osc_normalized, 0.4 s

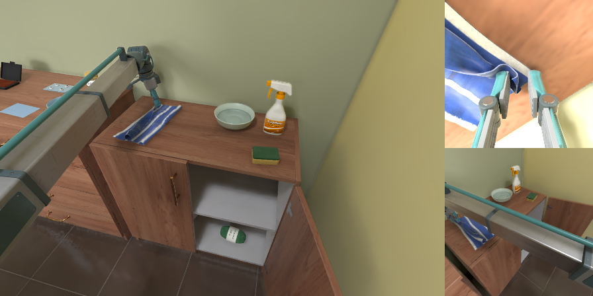R 1046 103 823, 11 -12 -99, 76 65 0, 20. Base. Camera 180 -399 1360, 74 14 -65, 22 -98 3

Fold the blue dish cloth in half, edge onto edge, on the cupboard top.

[0.049, 0.036, 0.034, 0.104, -0.130, 0.024, 0.58, 0.000, 0.000, 0.000]
